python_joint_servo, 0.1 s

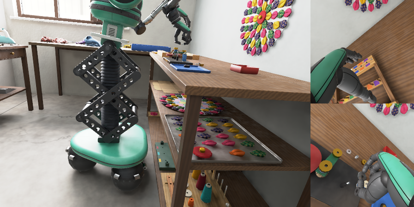R joints 104 34 -103 133 50 -86 102, 394 -17 910, 0 0 -100, 100 3 0, 9, tips 18 30 106, 18 64 108, 6 45 62, -10 43 56, -22 42 51. L joints 30 59 13 117 61 -99 16, 469 392 1050, 0 0 -100, -100 0 0, 96, tips 15 12 123, 21 -106 124, 4 -106 125, -13 -107 122, -28 -104 102. Torso joints 230. Base. Camera 119 -1169 916, 12 94 -31, 99 -10 9
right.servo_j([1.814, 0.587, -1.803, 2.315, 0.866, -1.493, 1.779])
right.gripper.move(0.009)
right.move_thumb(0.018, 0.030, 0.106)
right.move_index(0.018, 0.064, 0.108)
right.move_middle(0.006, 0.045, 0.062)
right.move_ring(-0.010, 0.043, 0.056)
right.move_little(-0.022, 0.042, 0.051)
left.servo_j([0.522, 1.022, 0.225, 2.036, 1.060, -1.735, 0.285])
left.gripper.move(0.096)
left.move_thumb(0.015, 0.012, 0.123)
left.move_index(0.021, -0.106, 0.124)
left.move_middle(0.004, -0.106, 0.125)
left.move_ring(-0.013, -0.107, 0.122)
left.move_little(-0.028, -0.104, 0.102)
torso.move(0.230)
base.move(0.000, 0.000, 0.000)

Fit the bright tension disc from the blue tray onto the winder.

right.servo_j([1.779, 0.521, -1.811, 2.326, 0.842, -1.559, 1.874])
right.gripper.move(0.000)
right.move_thumb(0.018, 0.039, 0.102)
right.move_index(0.020, 0.055, 0.103)
right.move_ring(-0.010, 0.044, 0.056)
left.servo_j([0.523, 1.022, 0.225, 2.037, 1.061, -1.735, 0.287])
